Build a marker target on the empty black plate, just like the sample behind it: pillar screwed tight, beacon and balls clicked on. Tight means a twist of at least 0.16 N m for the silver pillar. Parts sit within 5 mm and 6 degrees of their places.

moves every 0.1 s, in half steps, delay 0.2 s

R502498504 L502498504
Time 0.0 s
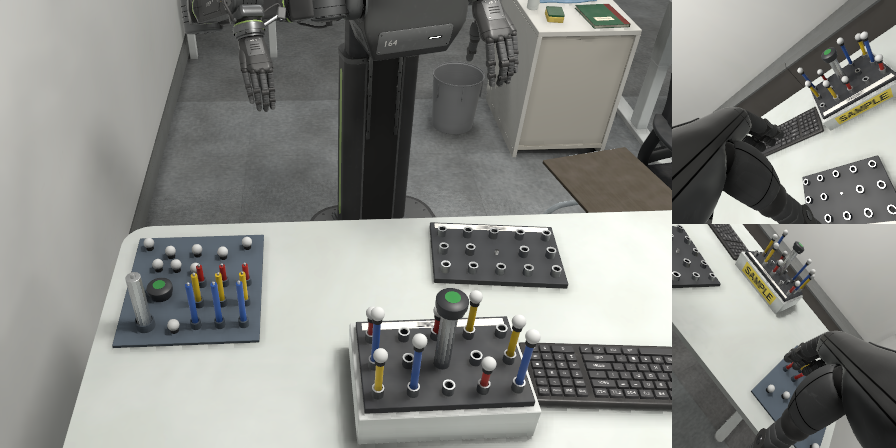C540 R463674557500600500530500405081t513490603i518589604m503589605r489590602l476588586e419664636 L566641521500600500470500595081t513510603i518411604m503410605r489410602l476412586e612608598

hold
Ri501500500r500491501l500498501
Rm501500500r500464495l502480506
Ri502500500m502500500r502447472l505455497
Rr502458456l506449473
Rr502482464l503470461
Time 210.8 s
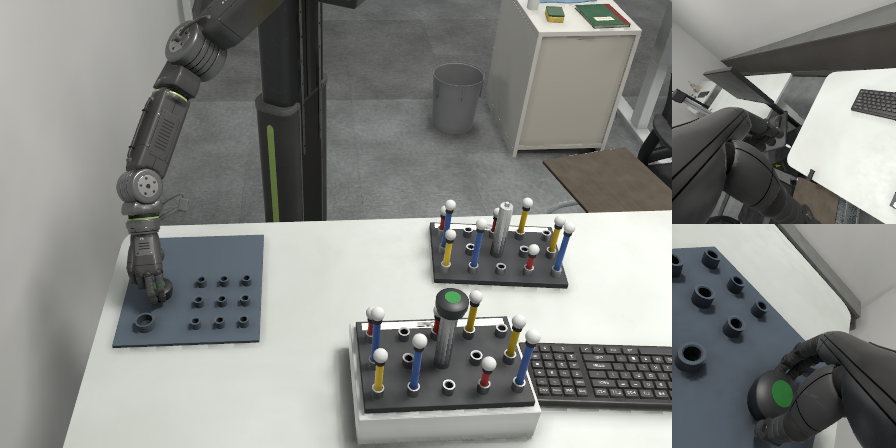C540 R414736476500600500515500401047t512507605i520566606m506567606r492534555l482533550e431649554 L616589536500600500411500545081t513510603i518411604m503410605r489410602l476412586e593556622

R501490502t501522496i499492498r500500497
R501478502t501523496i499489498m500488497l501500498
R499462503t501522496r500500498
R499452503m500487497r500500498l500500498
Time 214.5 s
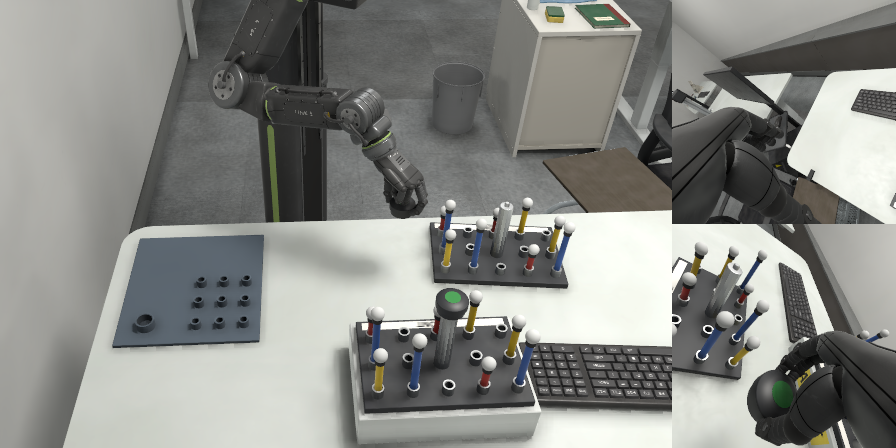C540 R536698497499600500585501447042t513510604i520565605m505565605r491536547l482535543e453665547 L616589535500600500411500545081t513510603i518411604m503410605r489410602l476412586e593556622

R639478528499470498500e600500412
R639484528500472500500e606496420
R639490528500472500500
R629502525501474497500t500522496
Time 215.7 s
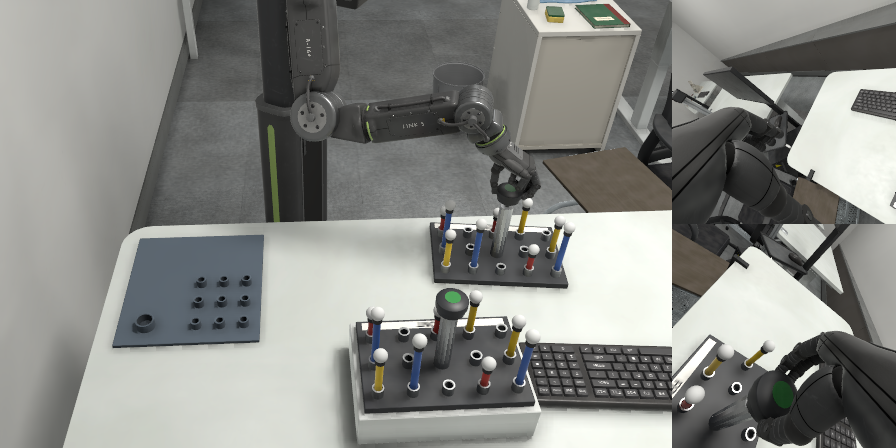C540 R586698505499600500598501480042t511510604i520565605m505565605r491536547l482535543e492668526 L616589535500600500411500545081t513510603i518411604m503410605r489410602l476412586e593556622

hold
R500506504
R499514507
R499518507t503522496
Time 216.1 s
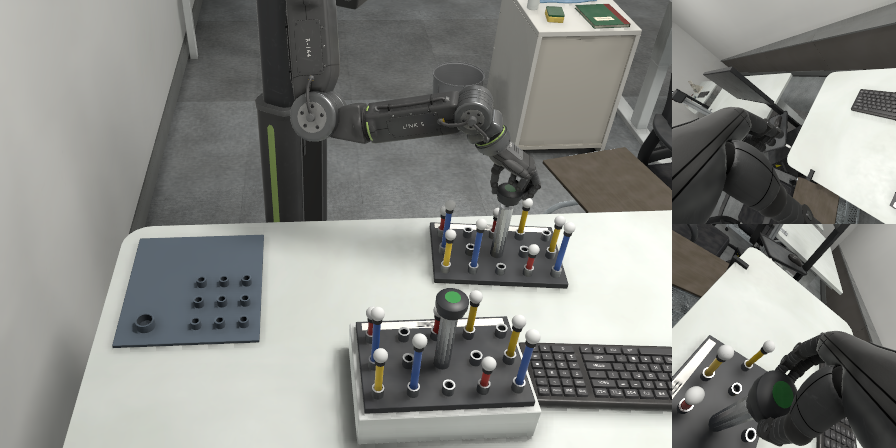C540 R586698505500600500598500480042t511510604i520565605m505565605r491536547l482535543e492668526 L616589535500600500411500545081t513510603i518411604m503410605r489410602l476412586e593556622

R500520504
R499520503
R499520503
hold
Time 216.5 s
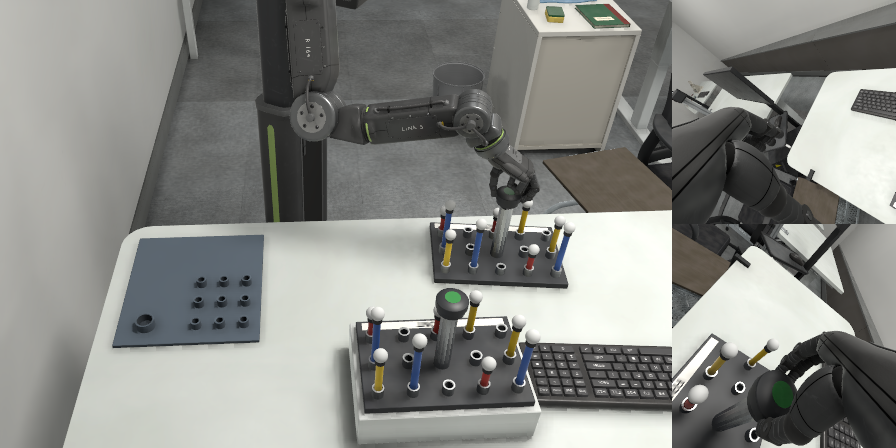C540 R586700506500600500598500480042t512510604i520565605m505565605r491536547l482535543e492668527 L616589535500600500411500545081t513510603i518411604m503410605r489410602l476412586e593556622

R499508503
hold
hold
hold
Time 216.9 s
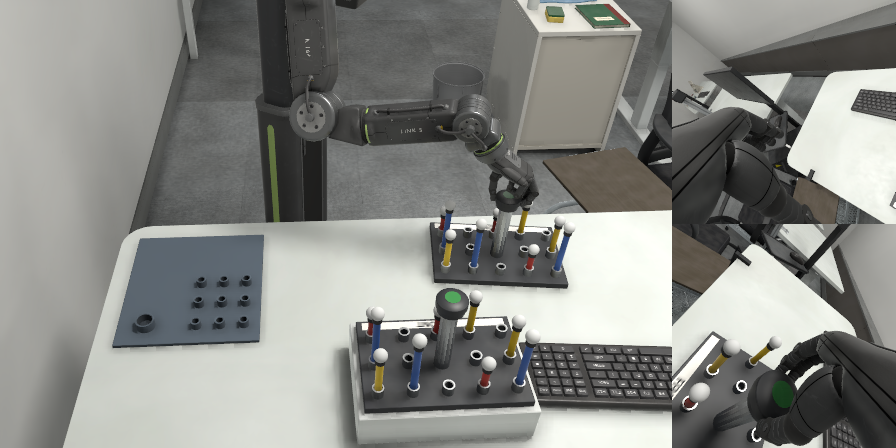C540 R587702506500600500598500480042t512510604i520565605m505565605r491536547l482535543e492669527 L615588535500600500411500545081t513510603i518411604m503410605r489410602l476412586e593556622

R499500503t501516498i499492499m501491498
R497494503t500512499i499494500m501493499
R497490503t500509500i499495500m501494499
R497488503t500507500i499496500m500495499
Rt500506500i499497500r500500501
Rt500505500m500496499r500499502l500500501
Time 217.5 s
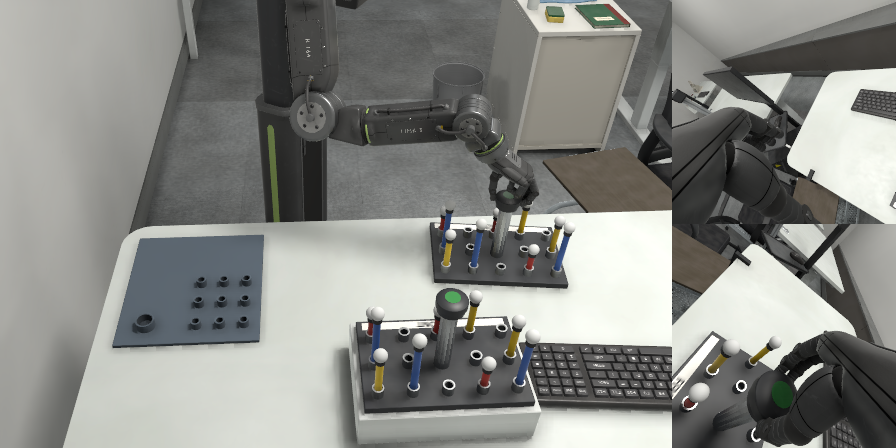C540 R587702506500600500598500480043t512509605i520565606m506565606r491536547l482535543e492669527 L616589535500600500411500545081t513510603i518411604m503410605r489410602l476412586e593556622

Rt500504500r500499502l500499502
R500492504i500497499r500499502
Rr500499502l501499502
Rt500503500m500496499r500500502l501500502
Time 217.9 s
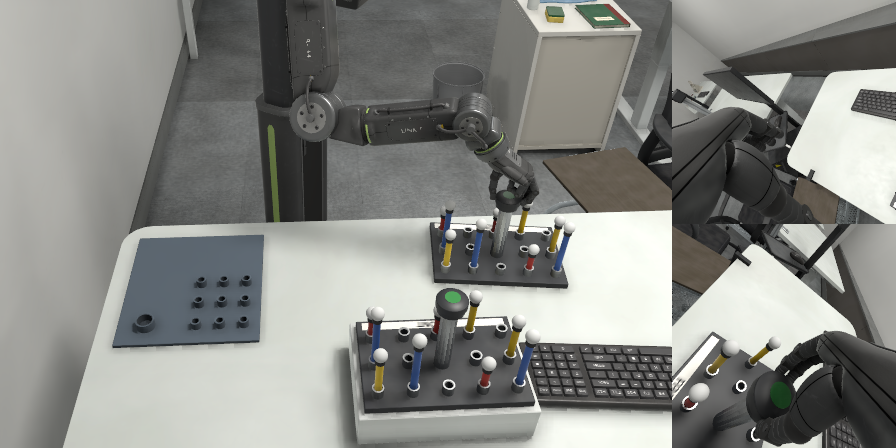C540 R586702506500600500598500480044t512509605i520566606m505566606r491535549l482534544e492668527 L616589535500600500411500545081t513510603i518411604m503410605r489410602l476412586e593556622

Rt500502500i500499500m500498500r500500501l500500501
R499494503t500501500i500500501m500501500r500500499l499500499
Rt500499500i500501500
Rt500498500i500502500m500502500l500500499
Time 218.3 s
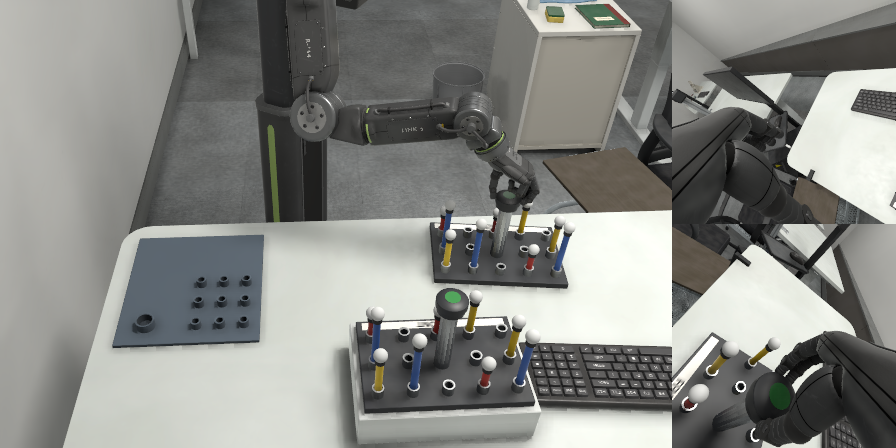C540 R587701506500600500598500480045t512508605i520566605m505566606r491535551l482534546e492668527 L616589535500600500411500545081t513510603i518411604m503410605r489410602l476412586e593556622

Rt500497500i500503500m500502500
R499498503t500497500i500503500m500503500
R499494503t500492500i500510500m500510500r500500502l501500501
R499486503i500510500m500510500r500500503l501499502
R494468502t501497499m500507499r500500503l501499502
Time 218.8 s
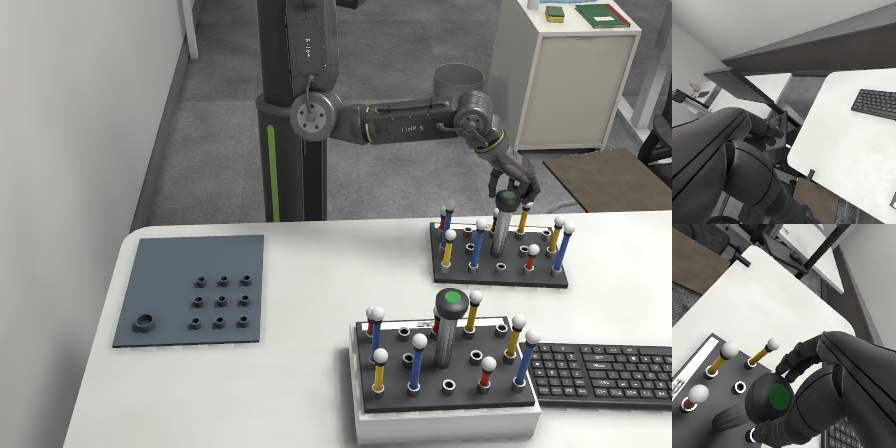C540 R587701506500600500598500480050t512506605i520569606m505569606r491534550l481533545e492668527 L616589535500600500411500545081t513510603i518411604m503410605r489410602l476412586e593556622

R492444501r500500503l501499502
R471428497e476476456
R439428493r500500502l500500501e436456427
R405438489l500500501e395432407
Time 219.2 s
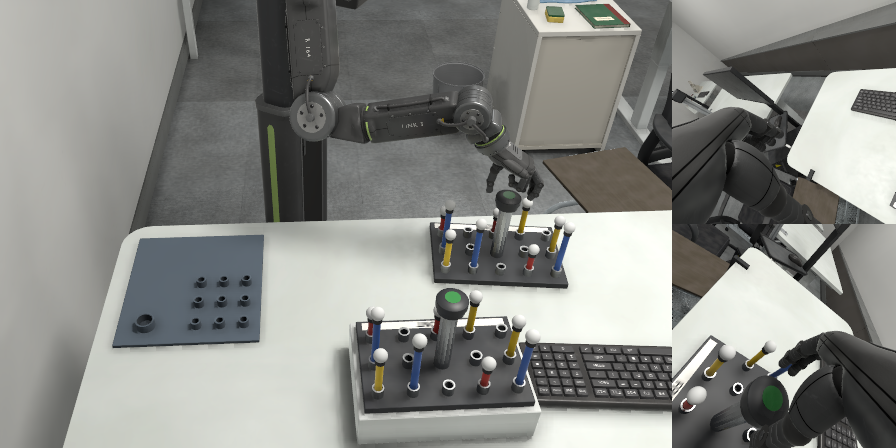C540 R586697506500600500598500480065t513500604i520578606m505578605r491534553l482532547e492668526 L616589535500600500411500545081t513510603i518411604m503410605r489410602l476412586e593556622

R384452487l500500501e370412404
R374464487e364410426
R369474486l500501501
R370480488
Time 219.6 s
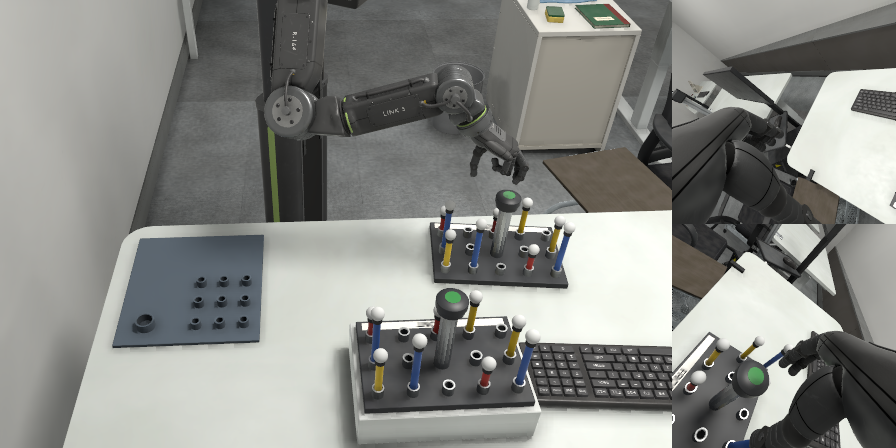C540 R574686504501600499598499480065t513500604i520579606m505578605r491534555l482532549e478659514 L616589535500600500411500545081t513510603i518411604m503410605r489410602l476412586e593556622

R370484488
R376492488
R385502489
R411506489
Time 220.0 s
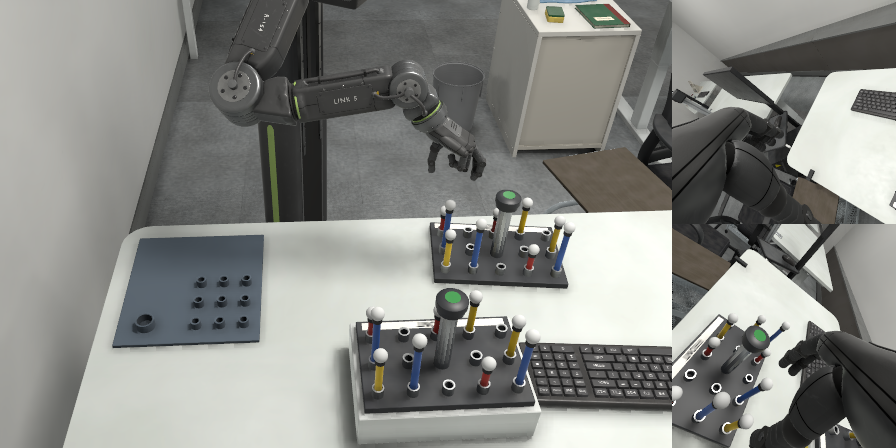C540 R553683501501600500598499480065t513500604i520579606m505578605r491534555l482533550e456646509 L616589535500600500411500545081t513510603i518411604m503410605r489410602l476412586e593556622

R443506493
hold
hold
hold
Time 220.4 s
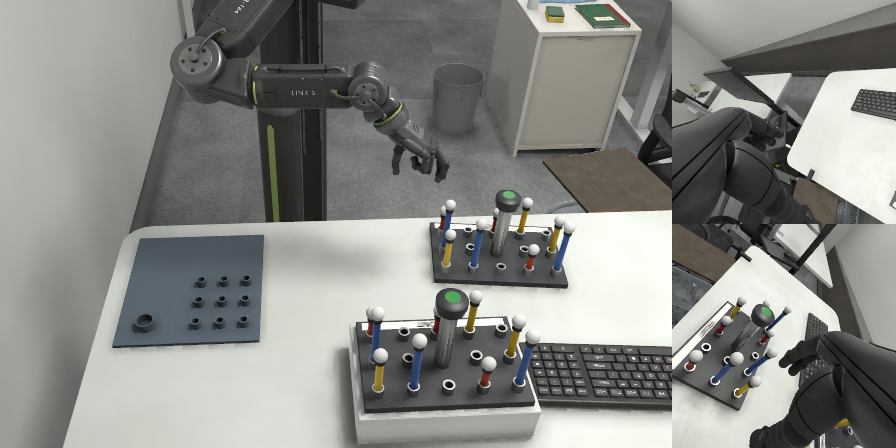C540 R538683499501600500598499480065t513500604i520579606m505578605r491534555l482533550e441638514 L615588535500600500411500545081t513510603i518411604m503410605r489410602l476412586e593556622

hold
hold
hold
R498498505
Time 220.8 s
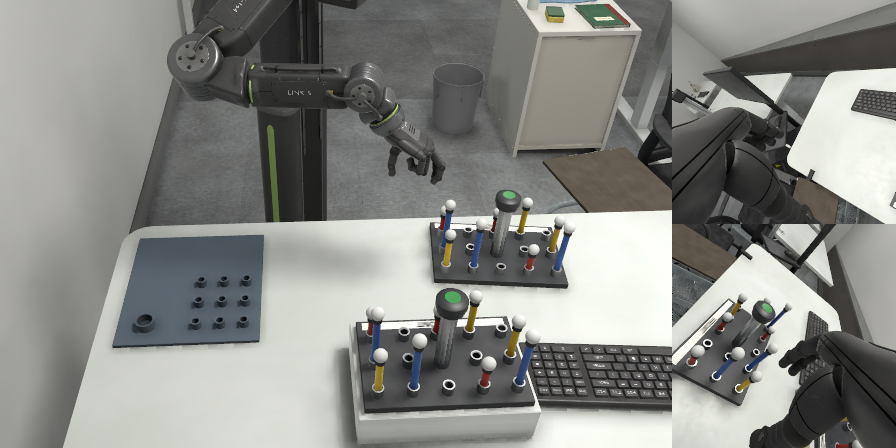C540 R537683499500600500598500480065t513500604i520579606m505578605r491534555l482533550e440638515 L616589535500600500411500545081t513510603i518411604m503410605r489410602l476412586e593556622

R498500505
hold
hold
hold
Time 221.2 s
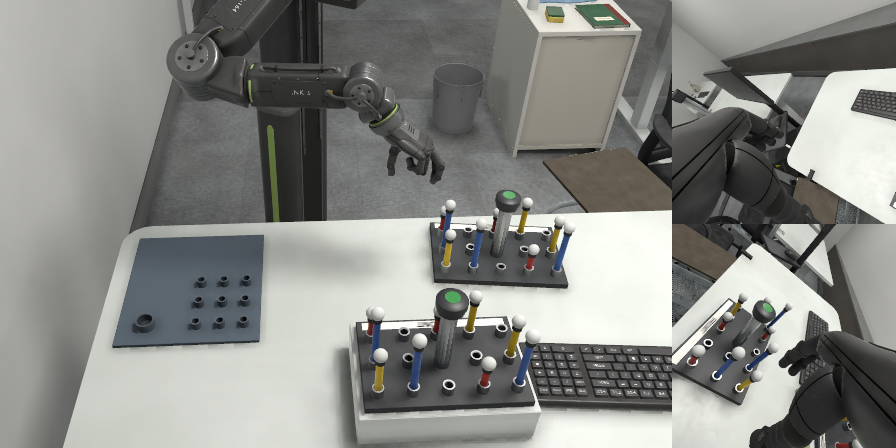C540 R537683499500600500598500480065t513500604i520579606m505578605r491534555l482533550e440638515 L616589535500600500411500545081t513510603i518411604m503410605r489410602l476412586e593556622

hold
hold
hold
hold
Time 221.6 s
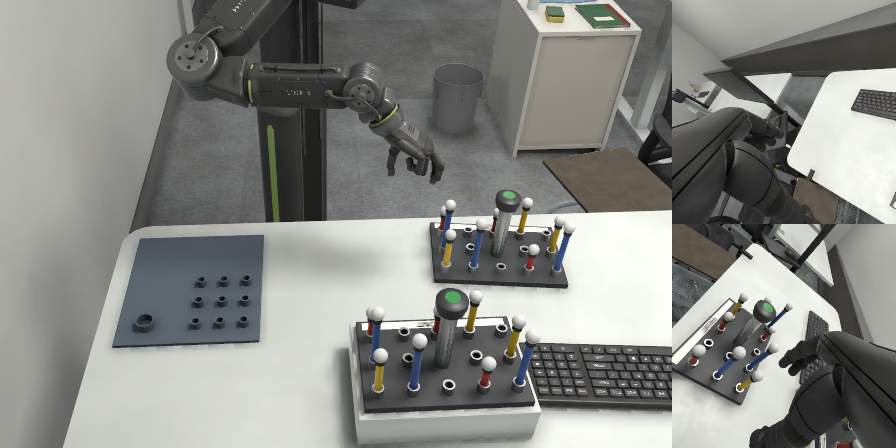C540 R537683499500600500598500480065t513500604i520579606m505578605r491534555l482533550e440638515 L616589535500600500411500545081t513510603i518411604m503410605r489410602l476412586e593556622

hold
hold
hold
hold
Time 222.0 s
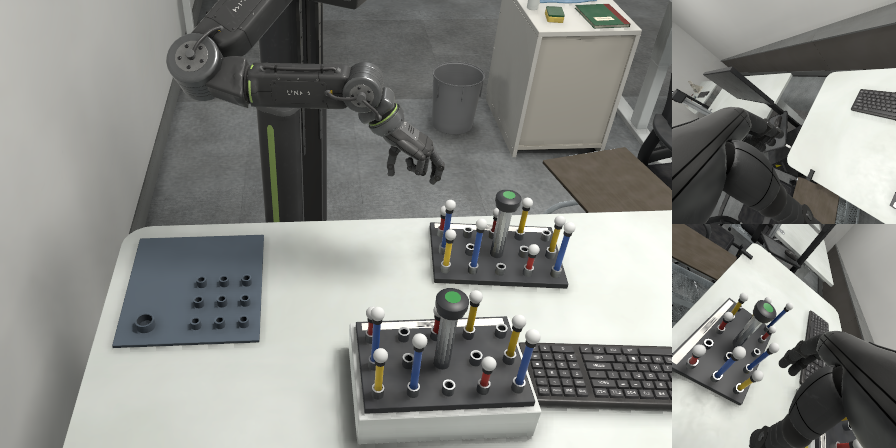C540 R537684499500600500598500480065t513500604i520579606m505578605r491534555l482533550e440638515 L616589535500600500411500545081t513510603i518411604m503410605r489410602l476412586e593556622

done
